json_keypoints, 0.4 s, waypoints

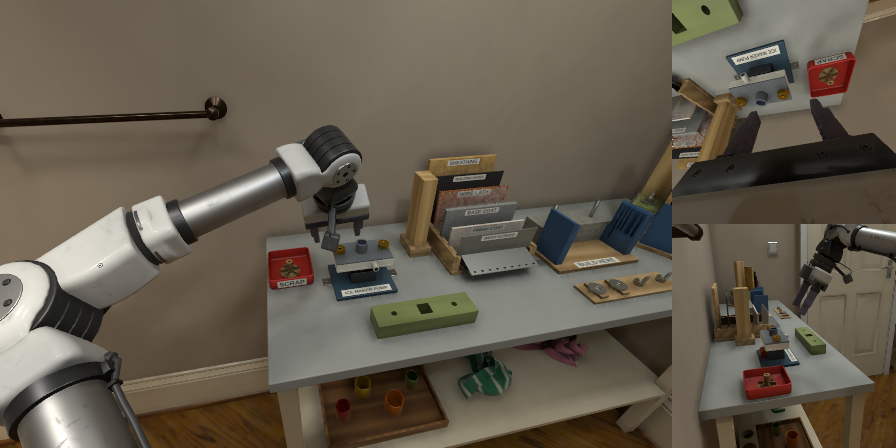R 704 -271 997, 41 -25 -88, 32 94 -11, 70. Camera 250 -40 1341, 75 -38 -54, -45 -89 0
{"arm": {"points": [654.4, -241.4, 1101.8, 689.6, -313.4, 1001.7, 718.8, -228.6, 991.7]}}

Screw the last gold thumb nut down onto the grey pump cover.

{"arm": {"points": [617.1, -220.0, 1112.0, 671.8, -300.3, 1028.4, 689.8, -214.7, 1006.6]}}
